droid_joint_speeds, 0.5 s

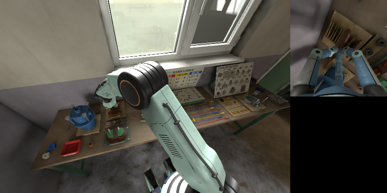R joints -23 33 88 -35 32 -118, 593 194 840, 41 -9 -91, -88 20 -42, 0, tips 0 -10 145, 4 5 145, -6 5 144. Torso joints 176. Base. Head -26 46. Camera 51 175 1427, 63 -30 -72, -44 -90 0

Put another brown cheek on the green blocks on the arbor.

[-0.30, -0.30, 0.78, -2.06, 0.13, 2.21, 0.77, 0.000, 0.000, 0.000, 0.000, 0.000, 0.000, 0.000, 0.000, 0.000, 0.000, 0.000, 0.000, 0.000, 0.00, 0.00]
